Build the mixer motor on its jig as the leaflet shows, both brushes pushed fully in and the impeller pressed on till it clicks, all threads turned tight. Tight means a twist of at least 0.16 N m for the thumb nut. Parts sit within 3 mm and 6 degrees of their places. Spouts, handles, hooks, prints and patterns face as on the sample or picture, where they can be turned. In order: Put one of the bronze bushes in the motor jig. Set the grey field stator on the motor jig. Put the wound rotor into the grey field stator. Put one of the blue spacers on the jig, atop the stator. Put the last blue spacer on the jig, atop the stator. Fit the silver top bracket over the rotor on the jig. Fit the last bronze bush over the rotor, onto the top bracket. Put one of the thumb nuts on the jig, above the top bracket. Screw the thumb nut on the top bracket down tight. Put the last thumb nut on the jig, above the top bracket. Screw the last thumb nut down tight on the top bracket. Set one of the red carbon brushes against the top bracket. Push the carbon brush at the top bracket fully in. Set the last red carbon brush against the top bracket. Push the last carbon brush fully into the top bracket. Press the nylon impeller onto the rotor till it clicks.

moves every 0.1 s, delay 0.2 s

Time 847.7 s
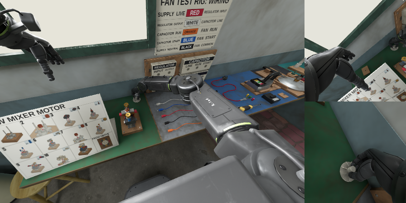C549 R470643383500600500424500565014t513523605i520551606m505548606r492534556l482533550e539569323 L424545321500600500531500405081t513510603i518411604m503410605r489410602l476412586e392505233

Rt501516495i499491497m499495496r500500497l501500498
R501497498t502519494i498490496m499492496
R501491498500499500500l501500498
R501480495500496501500t502516494i498490496m500493497r500500498l501500498
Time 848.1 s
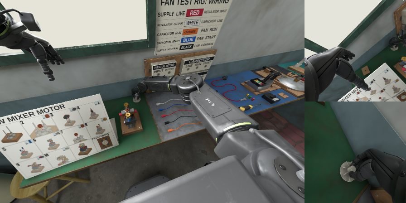C549 R470643383500600500424501565010t512526604i520550605m505548604r492534554l482533549e539569323 L424545321500600500531500405081t513510603i518411604m503410605r489410602l476412586e392505233

R500467489501492501500r500500498e517478504
R500456481501487502500r500500498l500500498e522470506
R499448474500484501500e526468504
R499443468500481501500r500500498l500500498e528471503
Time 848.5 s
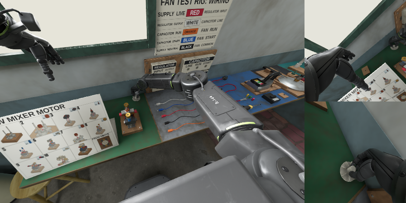C549 R470635381500600501420499559010t512526604i520550605m505547604r492533552l483533547e544563324 L424545321500600500531500405081t513510603i518411604m503410605r489410602l476412586e392505233

R498442464500481501500e526472501
R498442461499481501500e525473499
R498444458499481501500r500501498l500501498e522475498
R498447454499481500500e519476497
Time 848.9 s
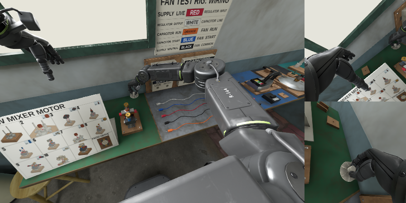C549 R469617370498600501409498542010t512526604i520550605m505547604r492533550l482533545e553553325 L424545321500600500531500405081t513510603i518411604m503410605r489410602l476412586e391505233

R497451451499481500500e517478496
R496457446499482499500e513479496
R496463442499483499500i498490497m500494498r499501499l500501500e510481496
R496472440498483498500e508483496
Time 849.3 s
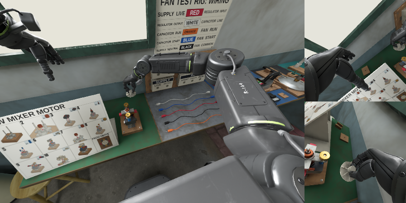C549 R468601355498600500403498522010t512526604i520550605m505547604r492534548l482534543e559545324 L424545321500600500531500405081t513510603i518411604m503410605r489410602l476412586e391505233

R497482440498484498500
R497493448499487498500
R498504459499490499500
R498511473499493499500
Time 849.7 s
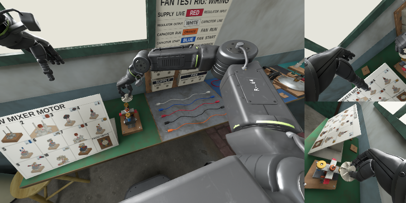C549 R466594337500600499400500505010t512526604i520550606m505547605r491535547l482535543e562540323 L424545321500600500531500405081t513510603i518411604m503410605r489410602l476412586e391505233

R500515486
R500513493
Rt503516495i498489496r500501499
R501504498
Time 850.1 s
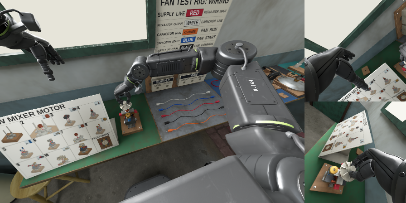C549 R466598331501600499400501499010t512526604i520550606m505547605r491535547l482535543e561541323 L424545321500600500531500405081t513510603i518411604m503410605r489410602l476412586e392505233

R501501499
hold
hold
hold
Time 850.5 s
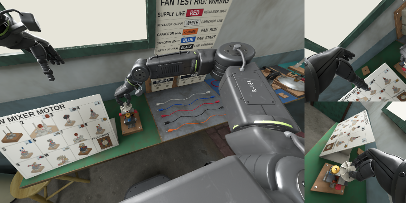C549 R466599330501600498400501499010t513526604i519550606m505547605r491536547l482535543e561542323 L424545321500600500531500405081t513510603i518411604m503410605r489410602l476412586e391505233

R501501500500498502500
R502502501500497504500
R502504501500497504500
R502506501
R501506500500499501500
